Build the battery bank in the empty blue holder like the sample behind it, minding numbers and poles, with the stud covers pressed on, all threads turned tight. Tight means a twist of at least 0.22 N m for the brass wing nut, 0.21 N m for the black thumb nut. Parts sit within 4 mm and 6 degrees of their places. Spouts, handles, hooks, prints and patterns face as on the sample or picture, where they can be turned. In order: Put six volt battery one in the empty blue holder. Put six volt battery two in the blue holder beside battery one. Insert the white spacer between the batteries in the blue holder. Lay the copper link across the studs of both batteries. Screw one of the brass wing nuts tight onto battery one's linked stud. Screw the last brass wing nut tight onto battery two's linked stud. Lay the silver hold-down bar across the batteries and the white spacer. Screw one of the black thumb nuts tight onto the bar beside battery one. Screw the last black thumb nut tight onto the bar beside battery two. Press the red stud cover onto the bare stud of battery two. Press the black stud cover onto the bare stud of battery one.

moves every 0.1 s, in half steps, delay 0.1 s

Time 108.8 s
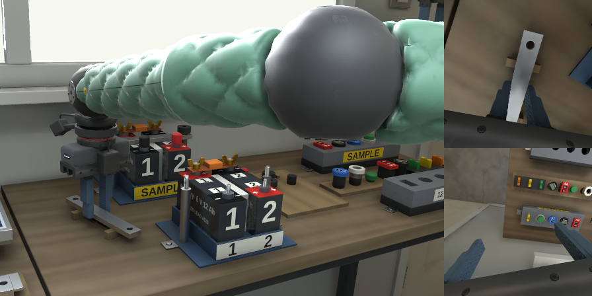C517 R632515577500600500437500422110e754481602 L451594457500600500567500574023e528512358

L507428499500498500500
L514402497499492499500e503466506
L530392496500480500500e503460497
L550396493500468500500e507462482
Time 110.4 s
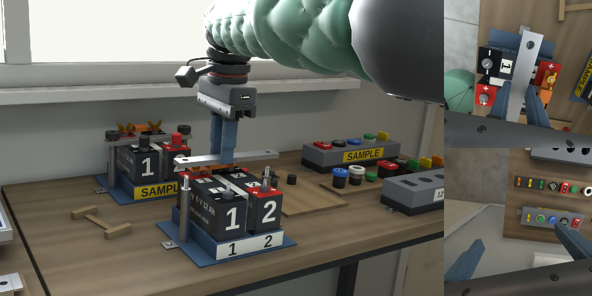C517 R632515577500600500437500422110e754481602 L505565451500600500450500587023e537498328

hold
hold
hold
L503500500
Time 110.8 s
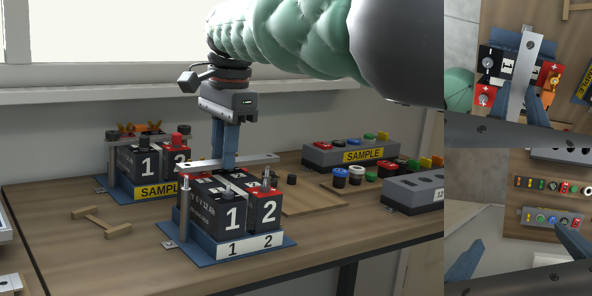C517 R632516577500600500437500422110e754481602 L505566451500600500449500586023e537498328

L501504501
L503506500
L501506499
L501506499
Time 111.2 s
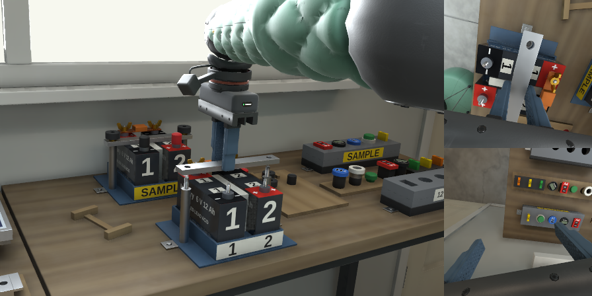C517 R632516577500600500437500422110e754481602 L505567451500600500449500586023e537499329

L503506500
L503506500
L503506500
L503506500
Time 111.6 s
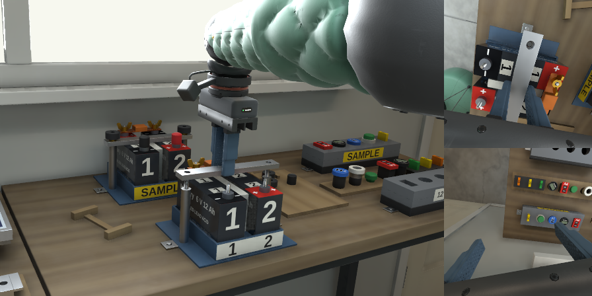C517 R632515577500600500437500422110e754481602 L505569451500600500449500586023e537500329

L503506500
L501506499
L501506499
L501506499
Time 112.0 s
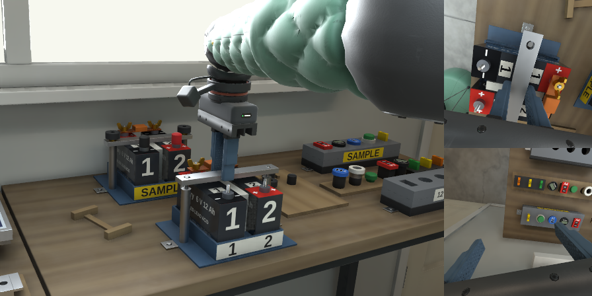C517 R632515577500600500437500422110e754481602 L505572451500600500449500586023e536501329

L503504500
L503502500
L503502500
hold
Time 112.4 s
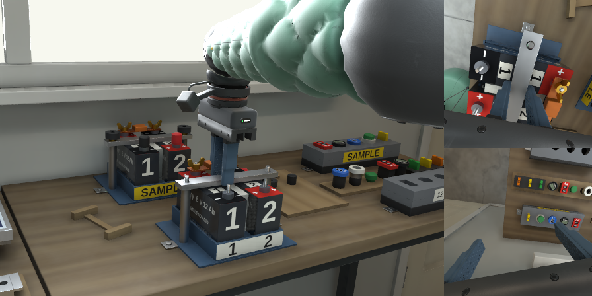C517 R632515577500600500437500422110e754481602 L505573451500600500449500586023e536501329

hold
hold
L501498499500500500510
L501498499500500500509
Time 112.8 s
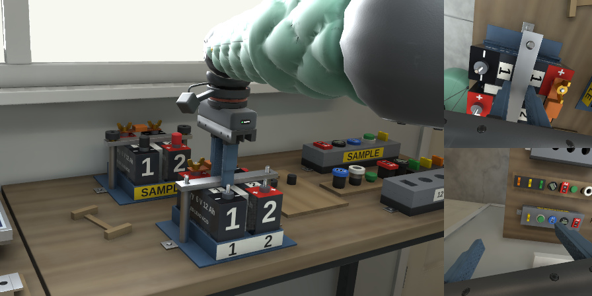C517 R632515577500600500437500422110e754481602 L505573451500600500449500586023e536501329

hold
hold
L503486500
L503470500e497488511
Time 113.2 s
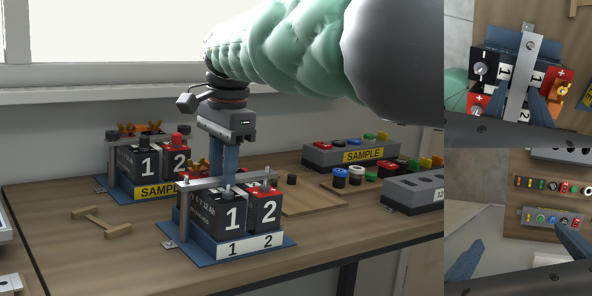C517 R632515577500600500437500422110e754481602 L505574451500600500449500586032e536501329

L510452513500494500512e494480523
L522436537500484500500e488472542
L534448565500474500500e481472566
L545482588500466500500e475478589
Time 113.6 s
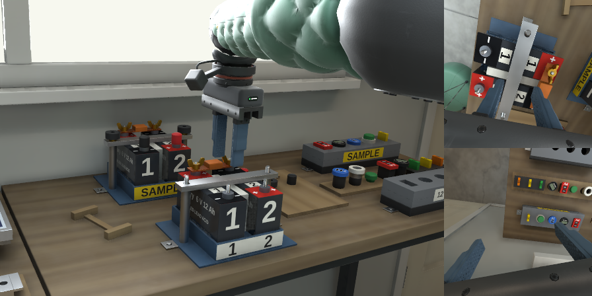C517 R632515577500600500437500422110e754481602 L508563456500600500443500582044e536497331

L550514602500460500500e473488606
L550526602500458500500e474496610
L550528599500458500500e478496612
L552528598500458500500e482498613
